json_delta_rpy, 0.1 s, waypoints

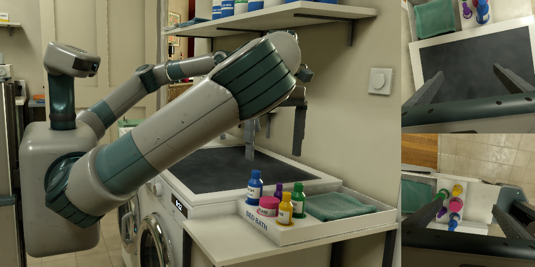R 530 -248 237, 0 0 -100, -100 -1 0, 127. L 640 119 217, 14 -29 -94, -99 -1 -15, 128. Base. Camera 23 -977 452, 38 90 -19, 92 -39 3

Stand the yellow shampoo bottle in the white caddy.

{"right": {"position": {"x": -39.4, "y": 0.0, "z": 30.1}, "rotation": {"roll": 0.2, "pitch": 0.3, "yaw": 0.5}, "grip": 1.00}, "left": {"position": {"x": 0.2, "y": -0.1, "z": -0.1}, "rotation": {"roll": 0.3, "pitch": -0.1, "yaw": -0.3}}, "base": {"forward": 0.5, "left": -0.4, "turn_left": 0.0}}
